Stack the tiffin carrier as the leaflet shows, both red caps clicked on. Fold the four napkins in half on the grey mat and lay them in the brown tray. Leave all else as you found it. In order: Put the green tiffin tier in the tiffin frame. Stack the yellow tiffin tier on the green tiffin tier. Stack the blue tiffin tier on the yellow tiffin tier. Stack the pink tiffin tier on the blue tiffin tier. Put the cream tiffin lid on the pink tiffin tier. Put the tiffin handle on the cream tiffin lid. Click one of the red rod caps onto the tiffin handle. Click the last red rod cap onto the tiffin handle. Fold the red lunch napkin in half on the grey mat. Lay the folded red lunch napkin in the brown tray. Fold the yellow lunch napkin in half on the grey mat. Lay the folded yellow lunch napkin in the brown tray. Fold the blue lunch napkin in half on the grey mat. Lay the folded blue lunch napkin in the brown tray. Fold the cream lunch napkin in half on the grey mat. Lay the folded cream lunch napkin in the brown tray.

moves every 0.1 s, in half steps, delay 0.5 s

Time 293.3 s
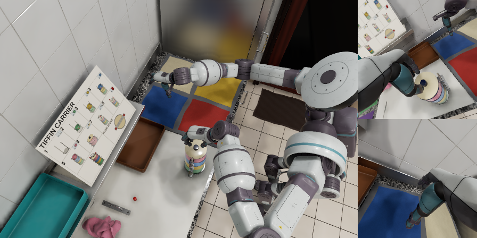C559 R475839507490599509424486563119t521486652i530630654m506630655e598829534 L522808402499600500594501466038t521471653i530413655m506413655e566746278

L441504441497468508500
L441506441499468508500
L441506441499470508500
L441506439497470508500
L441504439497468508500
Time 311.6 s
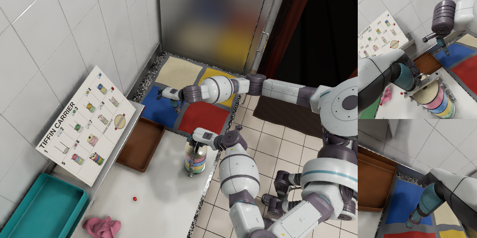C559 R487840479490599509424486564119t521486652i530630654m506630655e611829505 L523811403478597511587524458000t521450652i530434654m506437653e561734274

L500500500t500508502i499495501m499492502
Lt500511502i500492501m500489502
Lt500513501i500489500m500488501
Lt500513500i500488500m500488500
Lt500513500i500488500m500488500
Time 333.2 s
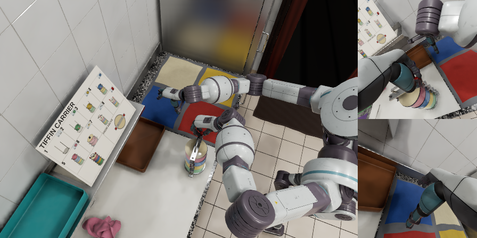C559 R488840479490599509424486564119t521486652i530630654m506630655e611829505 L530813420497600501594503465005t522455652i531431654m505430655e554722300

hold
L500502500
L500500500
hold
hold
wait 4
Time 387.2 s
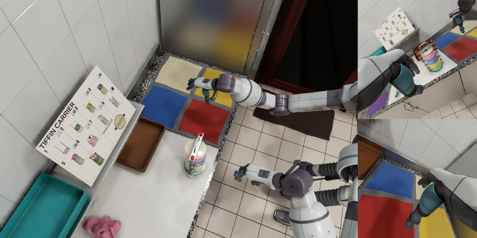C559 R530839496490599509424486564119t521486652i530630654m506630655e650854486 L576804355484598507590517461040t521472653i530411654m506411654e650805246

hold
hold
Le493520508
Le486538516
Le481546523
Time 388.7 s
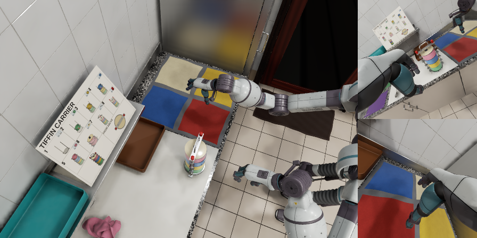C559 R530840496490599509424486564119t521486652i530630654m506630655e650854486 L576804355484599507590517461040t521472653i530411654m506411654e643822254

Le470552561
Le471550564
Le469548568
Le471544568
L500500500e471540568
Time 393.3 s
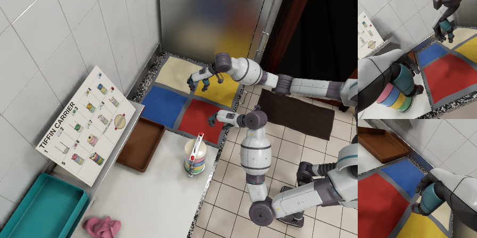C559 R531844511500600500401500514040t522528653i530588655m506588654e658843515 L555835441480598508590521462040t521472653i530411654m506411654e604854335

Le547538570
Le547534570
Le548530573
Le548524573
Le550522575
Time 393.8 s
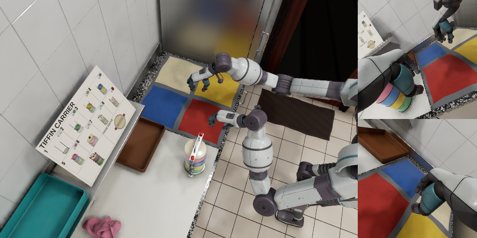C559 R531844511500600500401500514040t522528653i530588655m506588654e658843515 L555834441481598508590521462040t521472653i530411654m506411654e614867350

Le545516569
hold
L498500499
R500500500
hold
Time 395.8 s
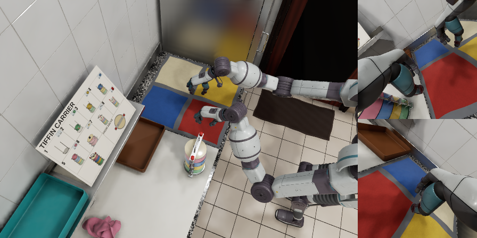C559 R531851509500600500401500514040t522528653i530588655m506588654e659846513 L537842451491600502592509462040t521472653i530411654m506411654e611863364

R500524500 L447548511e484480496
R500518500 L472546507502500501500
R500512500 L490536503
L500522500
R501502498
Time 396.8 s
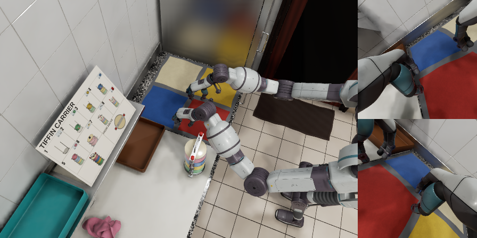C559 R530863508500600500401500513040t522528653i530588655m506588654e662851511 L510863460500600500593500464040t521472653i530411654m506411654e602852369

R500518500 L500518500500498500500
R500522500 L501522503
R500526500 L501526503
R500530500 L501530503
R500530500501502498500 L500530500500498500500
R498526499 L500526500
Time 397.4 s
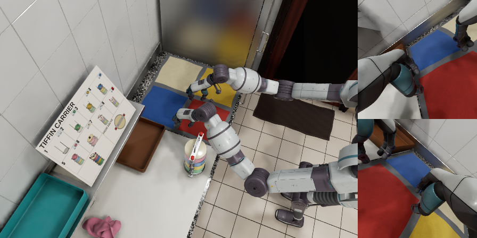C559 R530864508500600500401500513040t522528653i530588655m506588654e662851511 L510864460500600500593500464040t521472653i530411654m506411654e602853368

R498518499 L500518500
R501514498 L499514502
hold
hold
hold
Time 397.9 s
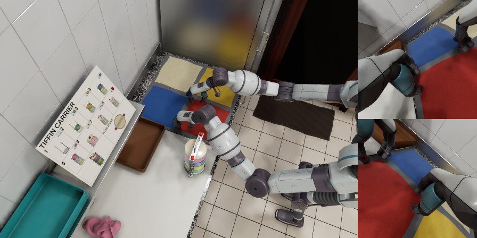C559 R530871508501600500401501514040t522528653i530588655m506588654e664853510 L511871460500600500594500466040t521472653i530411654m506411654e604855368

R500502500 L501502498
R500504500 L501504498
R500506500 L500506500
R500508500 L500506500
L499508502
L500508500
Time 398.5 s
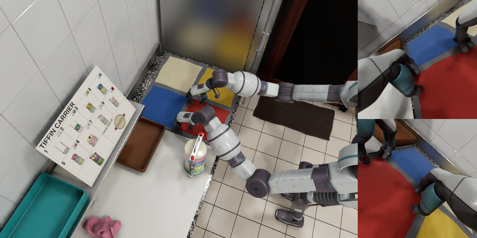C559 R530873508501600500401501514040t522528653i530588655m506588654e664854509 L511873460500600500594500466040t521472653i530411654m506411654e605856368

L499510502
R500510500 L500508500
Rt499500500 L499508502
hold
hold
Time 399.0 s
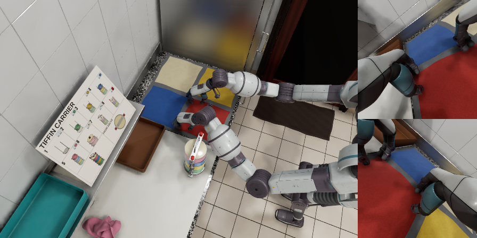C559 R530874508500600500401500514040t522528653i530588655m506588654e664854509 L511875460500600500594500466040t521472653i530411654m506411654e605857368

Ri501499500m500501500
L498502499t501500500
hold
R500508500
L497506501
Rt499501499
hold
L499508502t501497500i500501500m500501500
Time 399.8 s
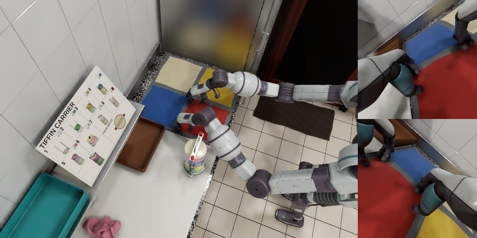C559 R530874508500600500401500514041t522527653i530588655m506588654e664854509 L511876460500600500594500466040t521472653i530411654m506411654e606857368

R500510500 Lt501493499i500503499m500502499
Rt500499501 Lt501489498i500506499m500503499
Ri500499500 Lt501490498
Lt501493499i500502500
Lt501498500
Rt501499500 L498506499t500500501i500499501
Rt501501500i500498500m500499500
R502510501t500505500i500495500m500495500 L500508500t501494499i500503500m500503500
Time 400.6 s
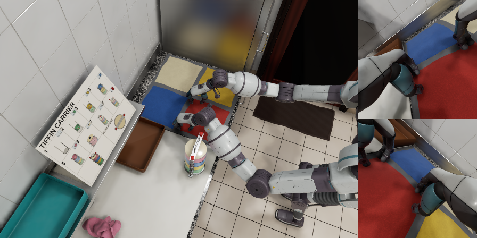C559 R530874508500600500401500514040t521528653i530589655m506589654e665854509 L511876460500600500594500466034t521469652i530416653m506414654e606857368

R504510499 L503508499t501487497i500508498m500506499
R506510500i500498500m500495500 L503508497t501485497i500509498m500506499
R507510498t500504500i500498499m500495500 L505508498i500509498m500505499
R507510498t500504500m500495500 L505506498t500494499i500507499m500504500
R500500500500500500500i500497499m500495500 L500500500500500500500t499511504i500494502m500497502
Rt501503500i500499500m500495500 Lt499509504m500500502
Rt501504500m500495500 Lt499505503m500502502
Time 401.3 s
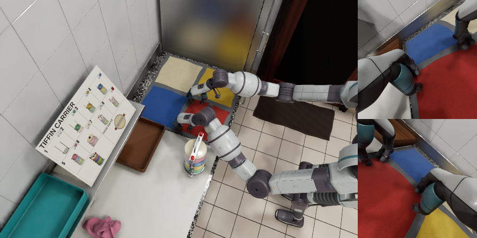C559 R531874508500600500401500514035t521532653i530589655m506585654e665855509 L511876460500600500594500466024t522462652i530418654m506417653e606857368

R497502501m500495500 Lt500499501m500504500
Rt500504500m500495500 L500504500t500497501m500505500
Rt500504500m500495500 Lt500496500m500506500
Rt500504500m500495500 Lt500496500
Rt500505500m500495500 Lt500494500m500505500
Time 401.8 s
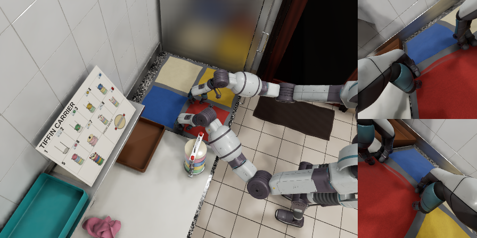C559 R531873508499600500401499514026t521537653i530588654m506578654e666855510 L512876460499600500594501466017t522457652i530420654m506420654e606858367

Rt500505500m500495500 Lm500506500
Rt500505500m500495500 Lt500493499m500506500
Rt500505500m500495500 Lt500491499m500506500
Rt500505500m500495500 Lt500491499m500506500
Rt500506500 Lt500493499i500502500m500501500
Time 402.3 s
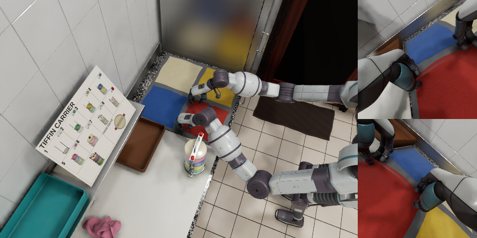C559 R531873508499600500401499514018t521541653i530589655m506570655e665855509 L512876460500600500594501466013t522456654i530417655m506428655e606858367

Rt500506500 Lt501489496i500507499m500503498
Rt500507499 Lt501482493i500512497m500505496
Rt500507497i500496499m500498499 Lt502480492i500512497m500507496
Rt501513495i500492499m500495498
Rt501517493i500488498m500493497
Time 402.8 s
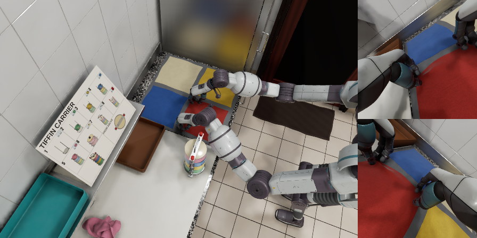C559 R531873508499600500401499514008t522547654i530589655m506563655e665855509 L512876460500600500594500466004t522451655i530417655m506436655e606858368

Rt501515494i500490498
Rm501495497
hold
R500502500 L498504499
R500506500t499505498m500502499 L498506499
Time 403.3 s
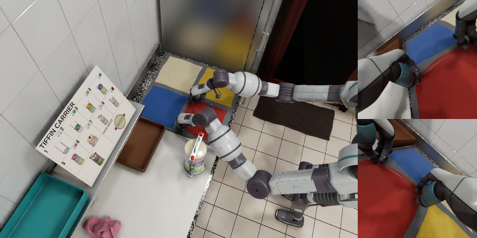C559 R531874508499600500401499514000t522555652i530585654m506561655e665855510 L512876460500600500594501466000t523444652i530425653m505436654e606858367

R500508500t499498501i499501500m500504500
R500508500t498491503i500505501m499506501
R498510499t498495502i500503501m500500501 L498508499
R497510501t499503499i500499500m500497500
Rt500509496i500496499m500495499
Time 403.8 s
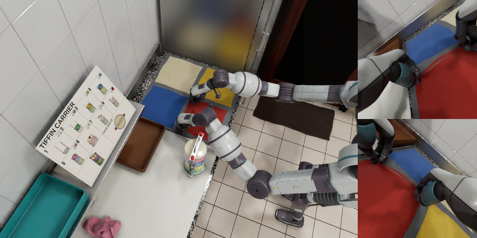C559 R531874508499600500401499514000t524564649i530579653m506556653e665855509 L512876460499600500594501466000t523444652i530425653m505436654e606858367

hold
L497510501
hold
hold
R497502501
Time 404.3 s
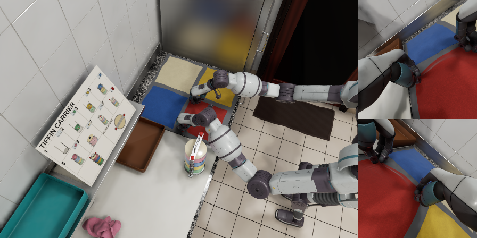C559 R531874508499600500401499514000t524561650i530579653m506558653e666855509 L512876460499600500594501466000t523444652i530425653m505436654e606858367

R497498501499500497500t499501499i500499500m500503500
R498494499499498496500t498484503i500504501m499514503
R499492497t498470504i500510501m499525503 Lt501485494
R499494496499500497500t498464504i500512502m499527503
R503500492t499473502i500509501m501517500
R503502492500504500500m501513499
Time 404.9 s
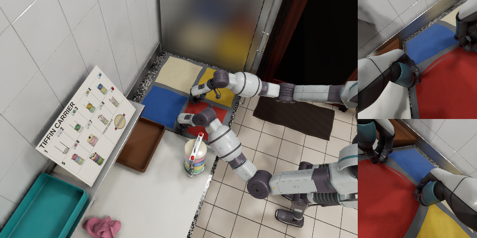C559 R531874508499600500401499514000t524564649i530579653m506556652e666855509 L512876460499600500594501466000t523444652i530425653m505436654e606858368

hold
R499502497
hold
hold
hold
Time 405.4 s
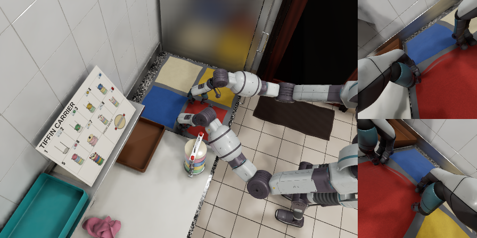C559 R532872506501600500401501514039t522528653i530591655m505585655e665854509 L512876460499600500594501466000t523444652i530425653m505436654e606858368

hold
hold
hold
hold
hold
R497508501
R497512501
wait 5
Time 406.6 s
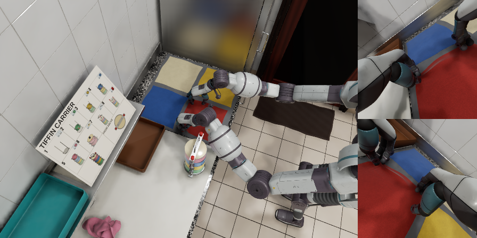C559 R532873506500600500401500515046t521525653i530591655m506591654e665855509 L512876460499600500594501466000t523444652i530425653m505436654e606858368

R500508500
R500510500
hold
R497512501
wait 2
R500514500
hold
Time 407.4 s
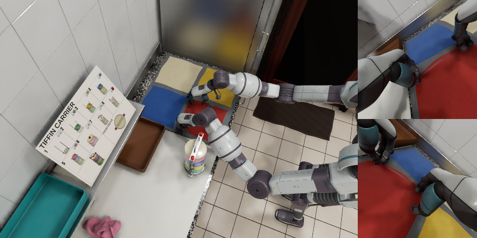C559 R532874506500600500401500515046t521525653i530592654m506591654e665856509 L512876460499600500594501466000t523444652i530425653m505436654e606858368

hold
Rm500500501
hold
Ri500499501
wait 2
Rm500501500
hold
R500514500500500500500
R500514500499500502500
R500514500501500503500i500501499
R499514502501500503500
hold
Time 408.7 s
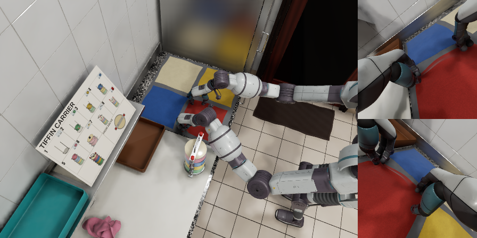C559 R532874506499600500401499515046t521525653i530591655m506591655e666856509 L512876460499600500594501466000t523444652i530425653m505436654e606858368

hold
Rt501499500
hold
hold
Rt500503500i500497500m500496500
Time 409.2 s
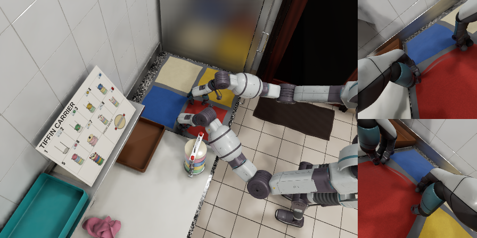C559 R532873506497600500401497515046t521525653i530591654m506592655e667857509 L512876460499600500594501466000t523444652i530425653m505436654e606858368

R497514501500500500500t500504500i500496500m500495500
Rm500495500
Rt500504500i500496500m500495500
Rt500505500i500496500m500495500
Ri500496500m500495500
Rt500505500i500496500m500495500
R497512501t500506500i500496500m500495500
Rt500502500i500496500m500495500
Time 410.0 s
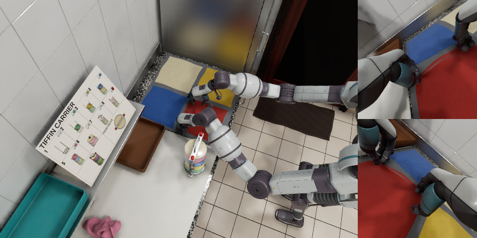C559 R532874506498600500401498515042t521525653i530588654m506587655e666856509 L512876460499600500594501466000t523444652i530425653m505436654e606858368

Ri500496501m500495500
Ri500496501m500495500
Ri500495500m500495500
Ri500493500m500495500
Ri500493500m500495500
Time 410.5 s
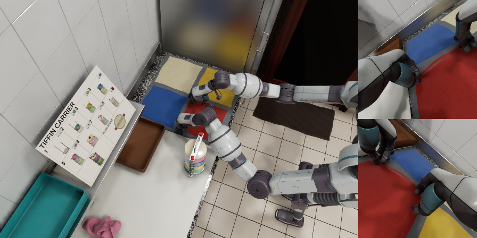C559 R532873506498600500401498515034t521526654i530582654m506579655e666856509 L512876460499600500594501466000t523444652i530425653m505436654e606858368

Ri500494500m500495500
Ri500493500m500494500
Ri500493500m500494500
Ri500493500m500494500
R499514502t501506500m500499500
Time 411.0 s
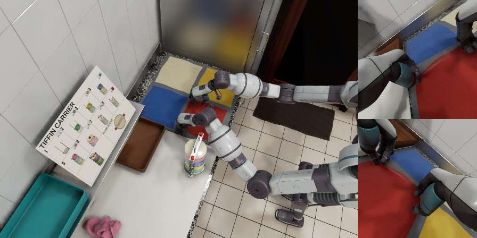C559 R532873506498600500401498515027t521526654i530574655m506571655e666856509 L512876460499600500594501466000t523444652i530425653m505436654e606858368

Rt501516498i500492497m500496498
Rt502526495i499487495m501493496
Rt503532492i499486494m501490496
Rt503526493m501492497
R497504501500500500500i500493497 L497504501
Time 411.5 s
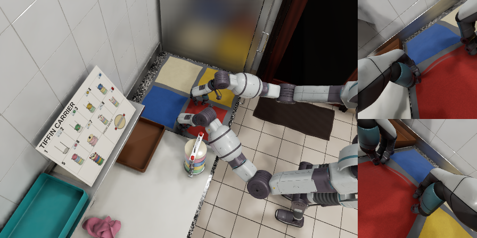C559 R532873506498600500401498515019t521525654i530565656m506564655e666856509 L512876460499600500594501466000t523444652i530425653m505436654e606858368

Rt503521494
Rt503521494
hold
Ri497492496
Rt503519493
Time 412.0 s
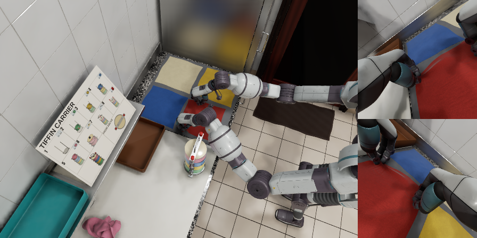C559 R532874506498600500401498515000t521540652i529553651m507554651e667857509 L512876460499600500594501466000t523444652i530425653m505436654e606858368

hold
R500506500501500503500
R500508500
hold
R500508500499500502500
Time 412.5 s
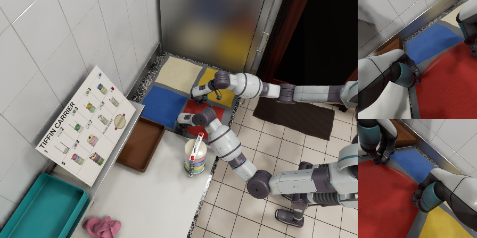C559 R532874506498600500401498515000t521544652i532555652m507555651e667857509 L511876460499600500594501466000t523444652i530425653m505436654e606858368

R505508498
R508508496t503518494
R510508495
R510508495
R512508496
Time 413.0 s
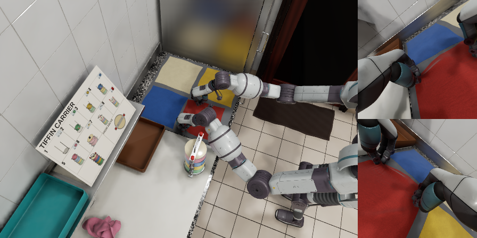C559 R532874506497600501401497515000t521545651i532556653m507555651e667857509 L512876460499600500594501466000t523444652i530425653m505436654e606858368

R512508496
R512508496
R510508495
R510508495
R510508497
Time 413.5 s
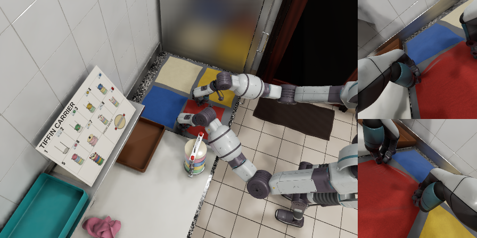C559 R534874505496600500401496515000t521547651i532557653m507556652e669859509 L511876460499600500594501466000t523444652i530425653m505436654e606858368

hold
hold
hold
R500494500501500496500t503514495i497489495m500498499
R498486499500500494500t502503499i498500499m499509502
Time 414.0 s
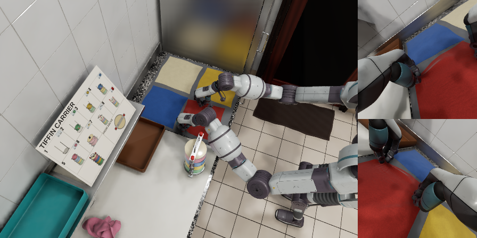C559 R537874504496600501401496515000t521547651i532557653m507556652e671860509 L511876460499600500594501466000t523444652i530425653m505436654e606858368

R493482502500500494500t501487502i499520503m499522504
R488488504t500478502i500534503m499535505
R481494506i501529501m500525501
R476498506t500488500i499518499m500515499
R474500508t500496500m500505498
R474502508
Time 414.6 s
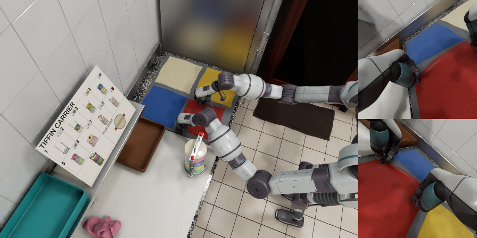C559 R537872504499600501401498515000t521546651i531558653m506560653e670859510 L511876460499600500594501466000t523444652i530425653m505436654e606858368

R472502507
R472502507
R473502505
R475500506
R478500507
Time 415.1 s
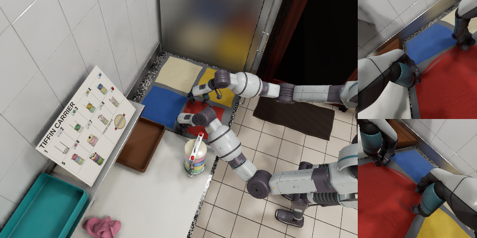C559 R532871505500600501401500515046t521525653i530591655m506591654e665856509 L511876460499600500594501466000t523444652i530425653m505436654e606858368

R485502505
hold
R496502501
R497508501
R500514500
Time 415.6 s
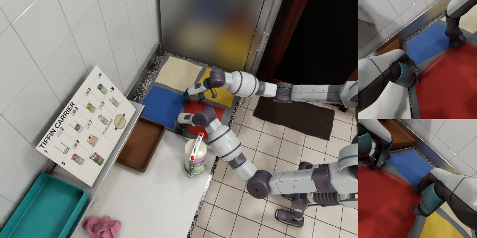C559 R525871507500600501401500515046t521524653i530591655m506591654e660852507 L511876460499600500594501466000t523444652i530425653m505436654e606858368

R500514500
hold
hold
hold
R500504500
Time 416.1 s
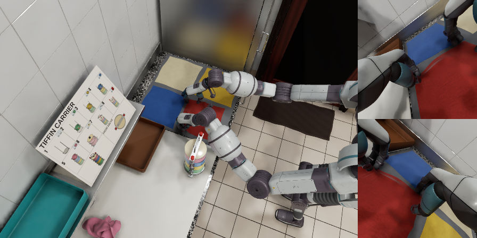C559 R524872507500600501401500515046t521524653i530591655m506591654e659851507 L511876460499600500594501466000t523444652i530425653m505436654e606858368

R500506500
R500508500
R499508502
R499508502
hold
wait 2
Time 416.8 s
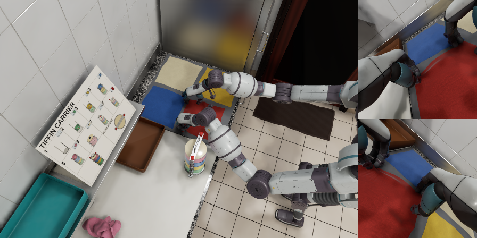C559 R524873507500600501401500515046t521524653i530591655m506591654e659851506 L511876460499600500594501466000t523444652i530425653m505436654e606858368

Rt500501500
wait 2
R500508500t500505500i500497500m500497500
R503508499500500500500t500506500i500495500m500495500
R504508499
R506508500t500506500i500495500m500495500
R506508500t500506500i500495500m500495500
R506508500t500505500i500495500m500495500
R506508500t500506500i500495500m500495500
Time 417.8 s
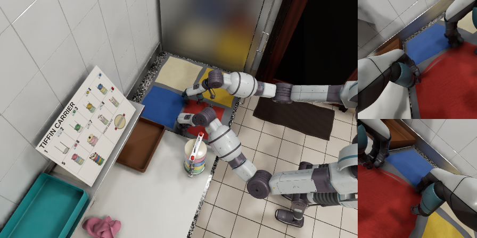C559 R524874507500600501401500515045t521525653i530590655m506590654e659851506 L512876460499600500594501466000t523444652i530425653m505436654e606858368

R506508500t500506500i500495500m500495500
R504508499t500505500i500495500m500495500
R504508499t500506500i500495500m500495500
R504508499t500506500i500495500m500495500
R506508500t500506500i500494500m500495500
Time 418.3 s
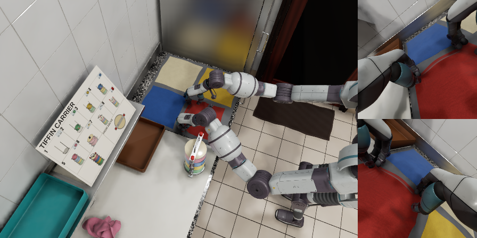C559 R526874507500600501401500515030t521531654i530582655m506582654e660852507 L511876460499600500594501466000t523444652i530425653m505436654e606858368

R506508500t500507499i500494500m500495500
R506508500t500507499i500494500m500495500
Rt500507499i500494499m500495500
Ri500494499m500495500
R502508501t500504500i500498499m500495500
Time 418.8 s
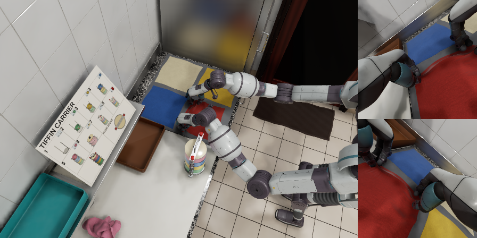C559 R527873507500600501401500515016t521538654i530575655m506575654e662853507 L512876460499600500594501466000t523444652i530425653m505436654e606858368

Rt500503500m500495500
Rt500504500m500494500
R501510503t500505500
Rt500506500
Rt500506500
